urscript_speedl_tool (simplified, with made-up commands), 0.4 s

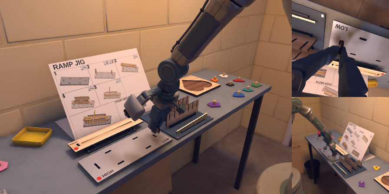R 34 452 724, -21 96 20, -73 -2 -68, 5. Camera 505, 1 42 91, 100 -1 0

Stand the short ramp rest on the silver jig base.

speedl(in_tool([0.001, -0.001, 0.005, 0.00, 0.00, 0.00]), a=5)
rq_move(255)
